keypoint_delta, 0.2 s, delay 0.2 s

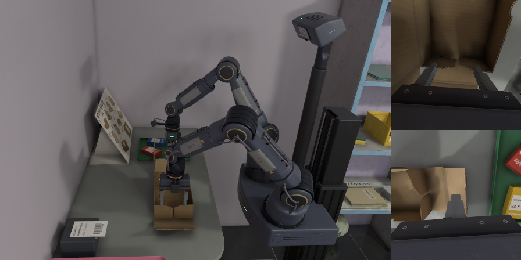R -71 808 1417, -7 99 -16, -11 15 98, 0. L -28 828 1075, -1 100 -1, 99 1 11, 79. Base. Camera 908, 3 43 90, 100 -7 0

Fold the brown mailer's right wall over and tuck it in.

R493561563524485459525493457 L500511500506500502497502501 B500500500
